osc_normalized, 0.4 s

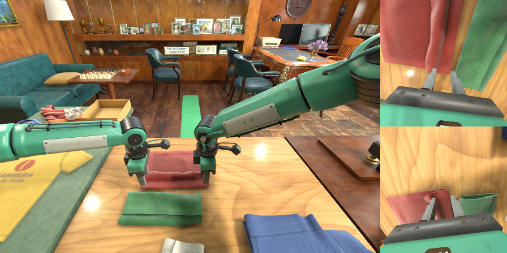R 589 -55 835, 7 0 -100, -100 -2 -7, 36. L 584 167 835, 7 0 -100, -100 -2 -7, 36. Base. Head 0 32. Camera 145 1 1326, 85 0 -53, 0 -100 0

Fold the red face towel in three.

[0.009, 0.018, -0.080, -0.002, 0.003, 0.023, 0.34, -0.013, -0.004, -0.083, -0.001, -0.011, 0.023, 0.34, 0.000, 0.000, 0.000, 0.000, 0.000]
